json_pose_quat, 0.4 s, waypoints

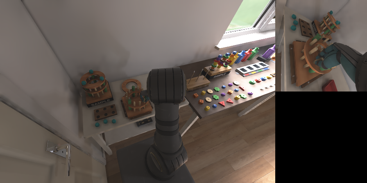R 413 -61 126, 4 2 -100, 77 64 4, 4, tips 13 30 104, 20 46 106, 6 48 105. Base. Camera 12 132 744, 61 -22 -76, -34 -94 0
{"arm": {"position": [0.413, -0.061, 0.126], "rotation": [0.015, 0.424, 0.906, 0.017], "gripper": 0.004, "thumb": [0.013, 0.030, 0.104], "index": [0.020, 0.046, 0.106], "middle": [0.006, 0.048, 0.105]}, "base": [0.000, 0.000, 0.000]}

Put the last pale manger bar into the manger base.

{"arm": {"position": [0.413, -0.062, 0.124], "rotation": [0.015, 0.423, 0.906, 0.017], "gripper": 0.000, "thumb": [0.014, 0.035, 0.103], "index": [0.019, 0.043, 0.105], "middle": [0.005, 0.044, 0.103]}}
